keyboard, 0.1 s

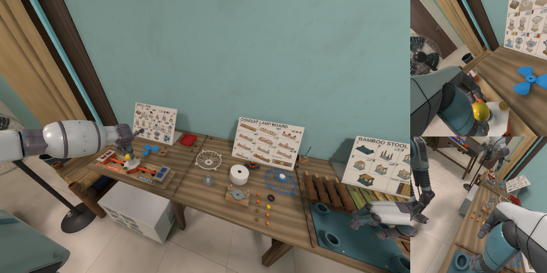R 551 530 181, 1 100 0, -91 1 41, 27, tips 21 25 154, 22 91 155, 9 55 92. L -488 612 626, 0 100 2, 85 1 -53, 51, tips 21 -22 153, 34 -93 154, 9 -94 154. Base. Camera 1549, 0 60 80, 100 0 0

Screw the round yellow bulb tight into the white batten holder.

L> x1
